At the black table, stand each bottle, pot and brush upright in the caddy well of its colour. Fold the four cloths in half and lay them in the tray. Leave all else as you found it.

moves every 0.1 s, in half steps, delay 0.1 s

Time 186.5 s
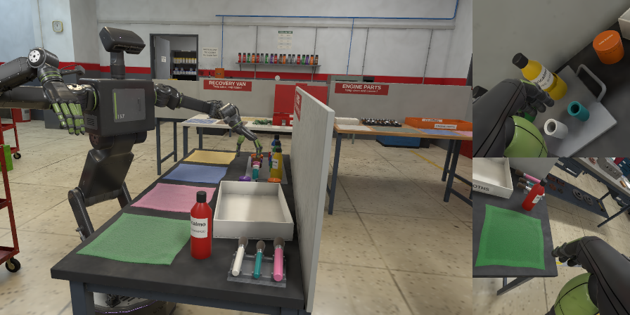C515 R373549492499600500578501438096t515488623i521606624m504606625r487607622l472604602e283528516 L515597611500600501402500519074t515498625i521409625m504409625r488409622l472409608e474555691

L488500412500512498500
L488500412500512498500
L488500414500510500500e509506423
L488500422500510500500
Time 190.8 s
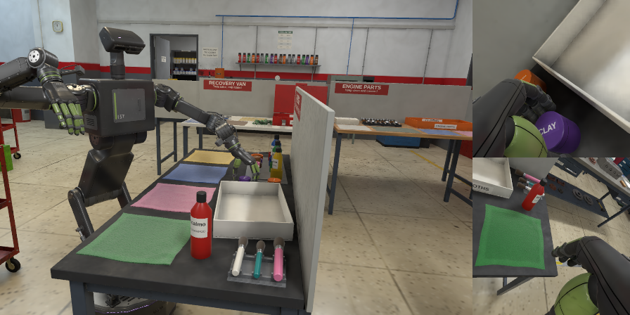C515 R373549492499600500578501438096t515488623i521606624m504606625r487607622l472604602e283529516 L511614572500600501406500535059t515493625i521419625m504419625r488419622l473414610e475567657

Lt500497500i500505500m500505500r500505500
Lt500497500i500505500m500505500r500505500
Lt500497500i500505500m500505500r500505500
Lt500496500i500505500m500505500r500505500
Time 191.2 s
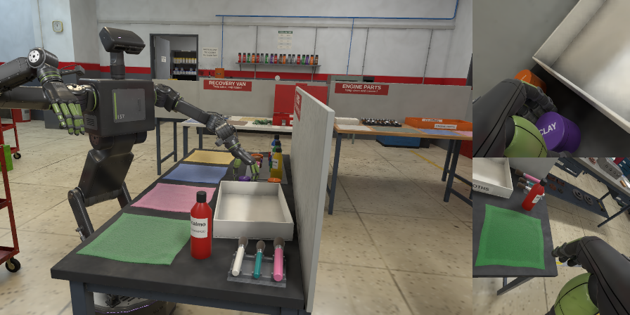C515 R373549492499600500578501438096t515488623i521606624m504606625r487607622l472604602e283529516 L511614572500600501406500535051t515490625i521424626m504424625r488425622l472410609e475567657

Lt500496500i500505500m500505500r500505500
Lt500496500i500505500m500501500r500505500
Lt499499500i500501500m500501500r500505500
Lt500492499i500503499m500502499
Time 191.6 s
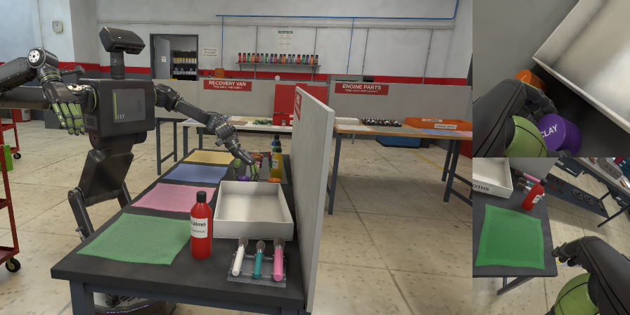C515 R373549492499600500578501438096t515488623i521606624m504606625r487607622l472604602e283529516 L511614572500600501406500535045t515488625i521429626m504427626r488431622l472410609e475567657

Lt501485498i500506498m500504498
Lt501481497i499509498m500506498
hold
Lt501482497i499511498m501508498r500502500
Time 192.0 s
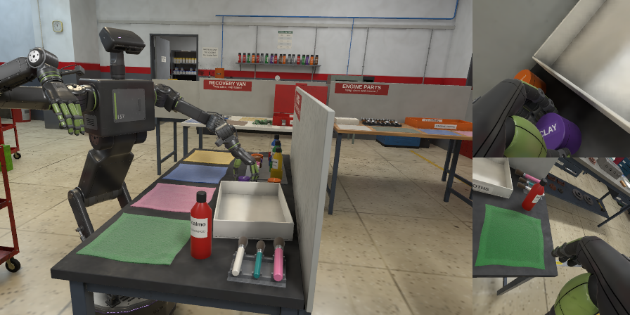C515 R373549492499600500578501438096t515488623i521606624m504606625r487607622l472604602e283529516 L511614572500600501406500535043t516486624i521429625m503427625r488433622l472410609e475567657

hold
hold
L499486502e504488501
L499472502
L501456504
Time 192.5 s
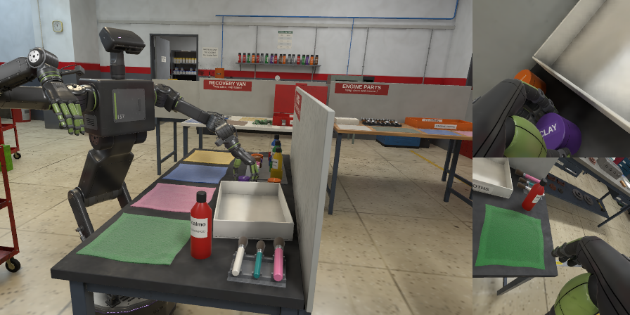C515 R373549492499600500578501438096t515488623i521606624m504606625r487607622l472604602e283528516 L511613572500600501406500535043t516486624i521429625m504428625r488435622l472410609e475566658

L499446504
L500434508
L501434518500498500500
L504446538500496500500
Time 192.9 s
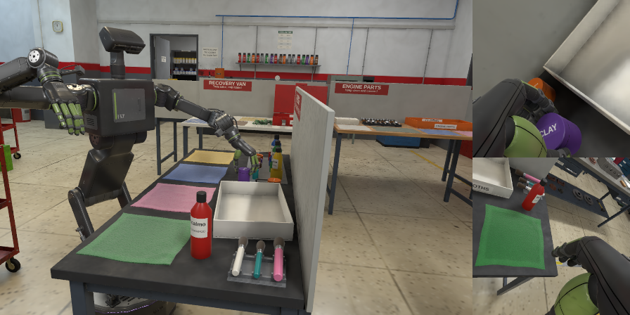C515 R373549492499600500578501438096t515488623i521606624m504606625r487607622l472604602e283528516 L511603573500600500406500535043t516486624i521429625m504428625r488435622l472410609e477562658

L504466557500494500500
L507482577500492500500
L506494587500490500500e500488572
L507498591500488500500
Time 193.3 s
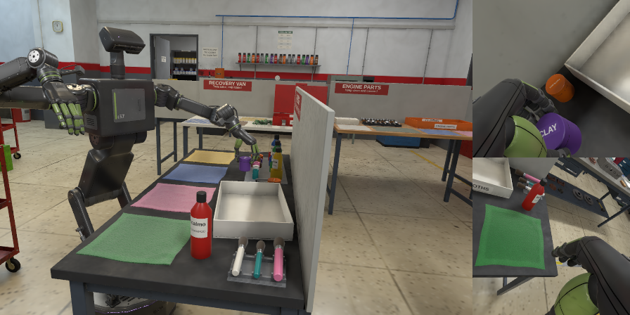C515 R373549492499600500578501438096t515488623i521606624m504606625r487607622l472604602e283528516 L512595583500600500405500531043t516486624i521429625m504428625r488435622l472410609e478559667

L507498591500488502500
L507498593500490502500
L507498591500490500500
L508498589500490500500
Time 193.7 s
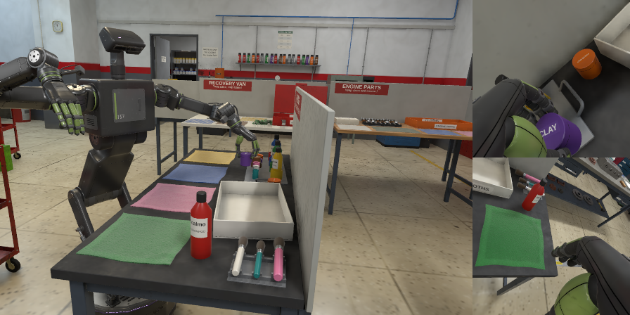C515 R373549492499600500578501438096t515488623i521606624m504606625r487607622l472604602e283529516 L513595603500600500403500522043t516486624i521429625m504428625r488435622l472410609e476556685

L510498588500490500500
L511498590500490500500
L513498590500488502500
L515498589500488502500
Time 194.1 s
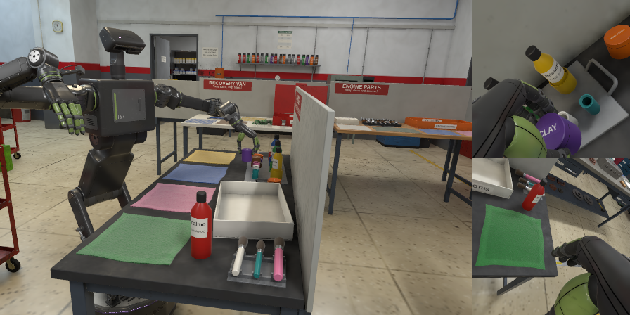C515 R373549492499600500578501438096t515488623i521606624m504606625r487607622l472604602e283529516 L516595625500600500401500514043t516486624i521429625m504428625r488435622l472410609e468549705

L516498587500490500500
L517498589500490500500
L519498588500490500500
L519498588500490500500
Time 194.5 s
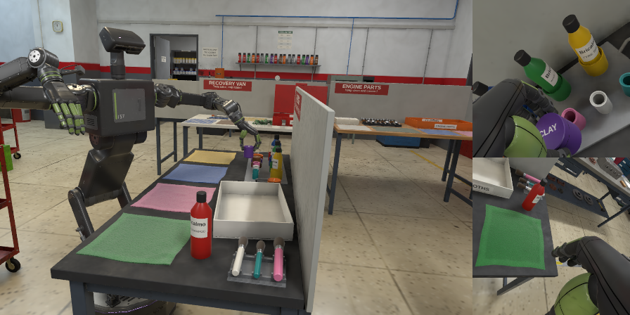C515 R373549492499600500578501438096t515488623i521606624m504606625r487607622l472604602e284529516 L519595642500600500400500507043t516486624i521429625m504428625r488435622l472410609e463542714

L518498586500490500500
L519496588500490500500
L519498584502490500500
L521502573502490500500
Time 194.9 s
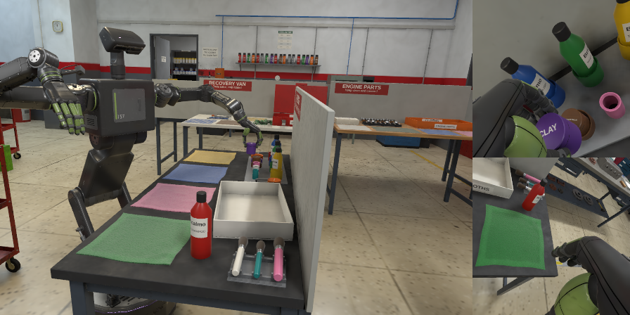C515 R373549492499600500578501438096t515488623i521606624m504606625r487607622l472604602e283529516 L523595661500600500400500499043t516486624i521429625m504428625r488435622l472410609e454532723

L522508560500492500500
L526518539
L528526522500498500500
L525528510t500483497
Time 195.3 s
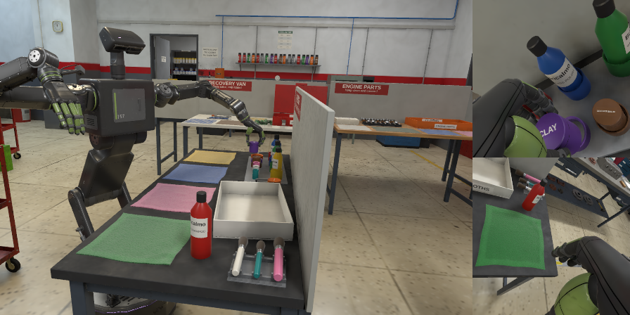C515 R373549492499600500578500438096t515488623i521606624m504606625r487607622l472604602e284529516 L528597674500600500400500494043t516486624i521429625m504428625r488435622l472410609e451528726

L520524507
L511520501
L502514500
hold
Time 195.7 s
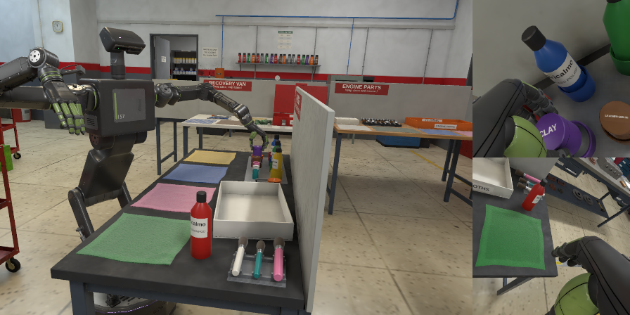C515 R373549492499600500578501438096t515488623i521606624m504606625r487607622l472604602e283529516 L532603676500600500400500494043t515486624i521429625m504428625r488435622l472410609e453531724

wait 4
L498498499
hold
L498498499
hold
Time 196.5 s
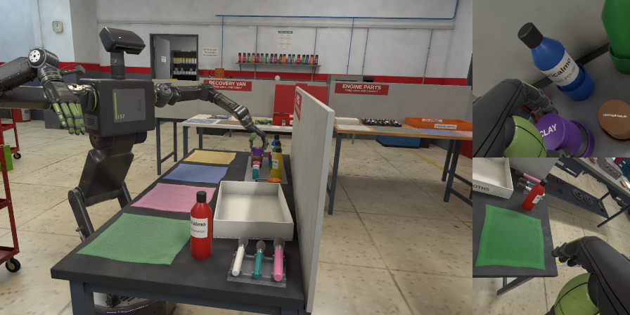C515 R373549492499600500578501438096t515488623i521606624m504606625r487607622l472604602e283529516 L532604676500600500400500494043t515486624i521429625m504428625r488435622l472410609e453531724

hold
L500504498
L500510498
L500514500
L500514500
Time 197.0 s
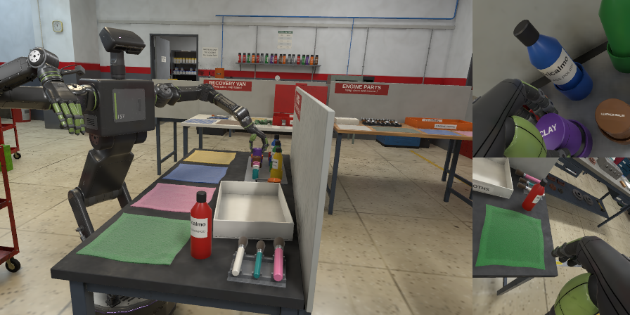C515 R373549492499600500578501438096t515488623i521606624m504606625r487607622l472604602e284529516 L532606675500600500400500494043t515486624i521429625m504428625r488435622l472410609e454532723

L498514500
L498514500
L498514500
L500514500
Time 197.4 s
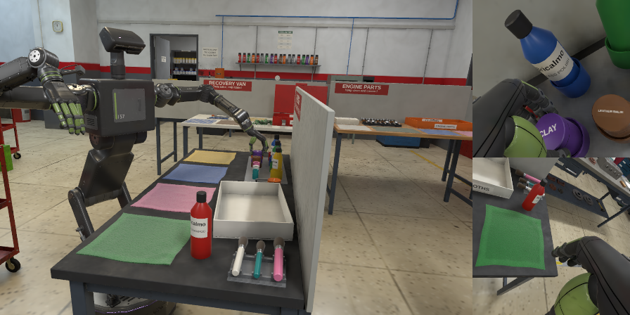C515 R373549492499600500578501438096t515488623i521606624m504606625r487607622l472604602e284529516 L532609675500600500400500494043t515486624i521429625m504428625r488435622l472410609e454533723

L500512500
L500510500
L498506500
L498504500t501481498i500510498m500506499
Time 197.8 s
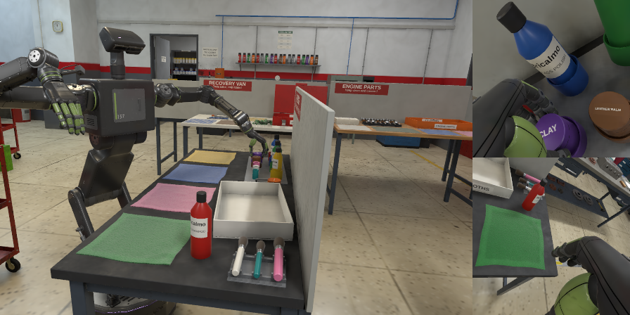C515 R373549492499600500578500438096t515488623i521606624m504606625r487607622l472604602e283529516 L533612675500600500400500494043t515487624i521430625m504429625r488435622l472410609e455534722

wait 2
L498502500t500490499i500505499m500503499
L498500500t500500499i499500500m500500499
Lt500502500i500498500m500498500r500498500l500498499
Lt500504500i500496500m500496500r500495500l500496498
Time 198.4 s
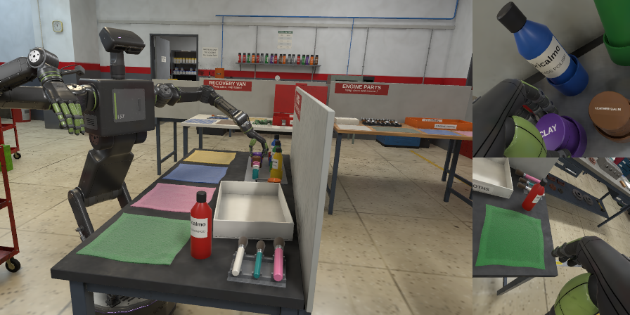C515 R373549492499600500578501438096t515488623i521606624m504606625r487607622l472604602e283529516 L532612675500600500400500494045t515488624i521429626m504427625r488435622l472410609e455534722

Lt500509500i500485500m500489500r500483500l500492497
Lm500488500l500493497
Lt500502500i500490500r500488500l500497499
Lt500497500i500498500r500492500l500502501
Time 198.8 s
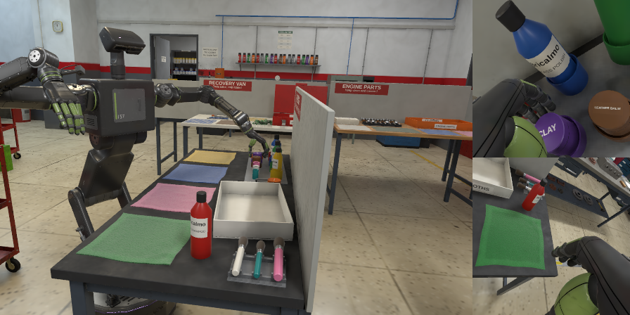C515 R373549492499600500578501438096t515488623i521606624m504606625r487607622l472604602e283529516 L532612675500600500400500494065t515496624i521415626m504416625r488420622l473405607e455534722

Lm500499500l500505502
Ll499504501
hold
hold
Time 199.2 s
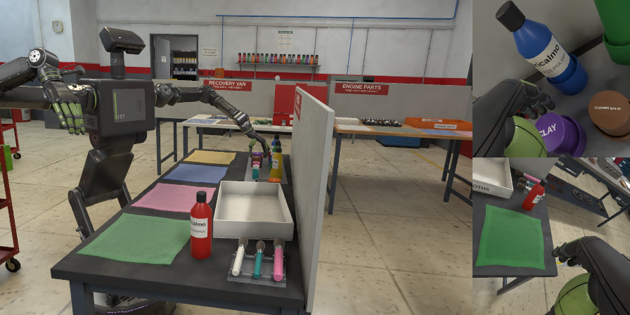C515 R373549492499600500578501438096t515488623i521606624m504606625r487607622l472604602e284529516 L532612675500600500400500494063t515492624i521415626m504414625r488414622l473411609e455534722

L498486500
L498472500l500498499
L496458501
L493450498
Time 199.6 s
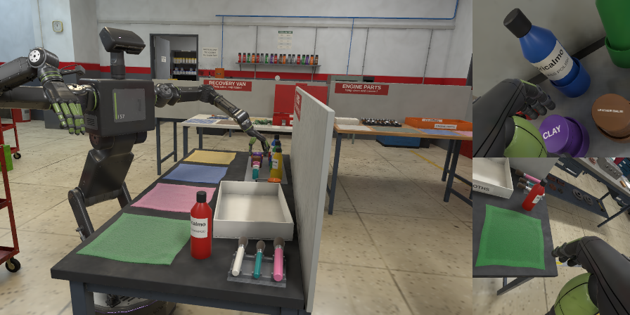C515 R373549492499600500578501438096t515488623i521606624m504606625r487607622l472604602e284529516 L532608675500600500400500494063t515492624i521415626m504414625r488414622l473415610e455533723

L491446488500502500500
L487450472500504500500
L478468448500508500500
L470486425500510500500
